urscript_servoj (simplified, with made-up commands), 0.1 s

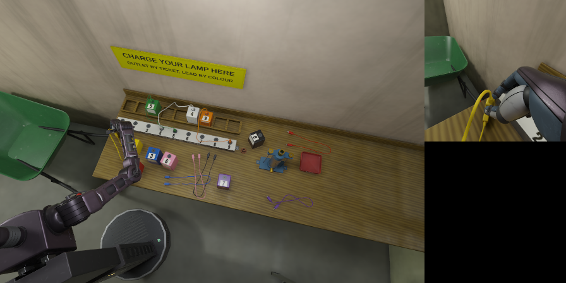R joints 21 37 1 72 68 -62 -3, 545 -323 119, 5 53 -85, 100 -8 0, 2, tips 12 29 104, 14 49 105, 5 38 52, -8 36 47, -18 35 43. Torso joints 815. Base. Camera -254 -595 1387, 34 -16 -93, -46 -89 -1
servoj([0.3713, 0.6455, 0.0157, 1.2528, 1.1831, -1.0894, -0.0454])
rq_move(249)
set_thumb([0.012, 0.029, 0.104])
set_index([0.014, 0.049, 0.105])
set_middle([0.005, 0.038, 0.052])
set_ring([-0.008, 0.036, 0.047])
set_little([-0.018, 0.035, 0.043])
set_torso([0.815])
set_base([0.000, 0.000, 0.0000])

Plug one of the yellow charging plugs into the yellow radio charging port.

servoj([0.3605, 0.6390, 0.0198, 1.2472, 1.1852, -1.0733, -0.0637])
rq_move(254)
set_thumb([0.016, 0.049, 0.096])
set_index([0.018, 0.028, 0.095])
set_ring([-0.008, 0.035, 0.047])
